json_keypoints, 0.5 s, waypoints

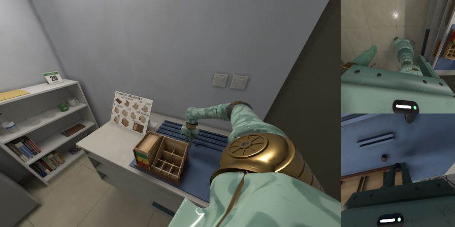R 328 -548 79, -14 33 -93, -96 -28 4, 17. L 402 218 461, 0 0 -100, 0 -100 0, 110. Base. Head -51 33. Camera 94 -70 663, 52 -66 -54, -78 -62 0
{"right": {"points": [344.1, -588.5, 190.4, 345.5, -543.2, 77.8, 309.7, -553.7, 79.3]}, "left": {"points": [402.1, 218.3, 581.0, 401.8, 153.4, 461.0, 401.8, 283.4, 461.1]}, "base": [0.0, 0.0, 0.000], "head": [-0.898, 0.574]}

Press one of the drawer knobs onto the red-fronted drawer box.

{"right": {"points": [402.0, -499.7, 291.0, 380.1, -494.4, 172.7, 361.9, -501.5, 177.5]}, "left": {"points": [402.5, 218.9, 580.8, 402.2, 153.9, 460.8, 402.2, 283.9, 460.8]}, "base": [0.0, 0.1, 0.000]}
